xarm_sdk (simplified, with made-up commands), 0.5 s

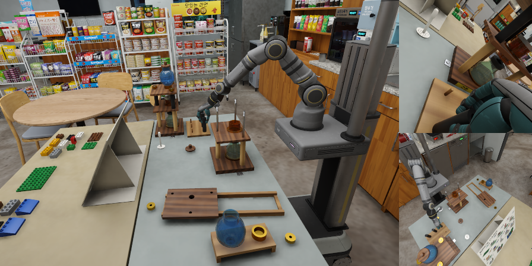R 535 -208 77, 0 0 -100, 90 -44 0, 15, tips 13 25 104, 18 51 105, 4 54 105. Base. Camera 650 969 615, -6 -89 -46, -99 10 -5
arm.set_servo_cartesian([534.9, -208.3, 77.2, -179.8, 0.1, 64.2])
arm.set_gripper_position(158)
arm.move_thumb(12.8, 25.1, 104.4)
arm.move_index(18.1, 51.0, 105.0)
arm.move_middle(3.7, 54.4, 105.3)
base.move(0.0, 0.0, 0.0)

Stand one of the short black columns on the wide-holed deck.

arm.set_servo_cartesian([529.2, -197.7, 143.6, -179.9, 0.1, 65.4])
arm.set_gripper_position(0)
arm.move_thumb(12.8, 32.1, 102.5)
arm.move_index(17.5, 46.3, 104.7)
arm.move_middle(3.7, 51.4, 104.3)
